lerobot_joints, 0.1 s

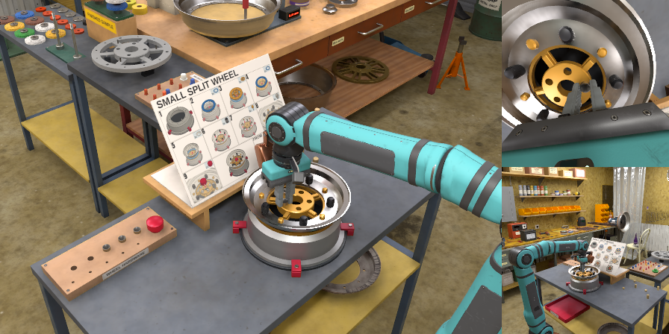R joints -21 -12 111 0 81 21, 496 167 100, 0 0 -100, 0 100 0, 18. Base. Camera -378 736 986, 70 -38 -60, -46 -89 2
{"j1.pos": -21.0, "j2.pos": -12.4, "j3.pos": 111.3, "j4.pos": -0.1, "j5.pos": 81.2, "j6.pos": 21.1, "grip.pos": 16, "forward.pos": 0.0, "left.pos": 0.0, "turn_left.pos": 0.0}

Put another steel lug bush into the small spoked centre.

{"j1.pos": -21.0, "j2.pos": -12.4, "j3.pos": 111.1, "j4.pos": 0.0, "j5.pos": 81.5, "j6.pos": 21.1, "grip.pos": 30, "forward.pos": -0.1, "left.pos": 0.0, "turn_left.pos": 0.0}
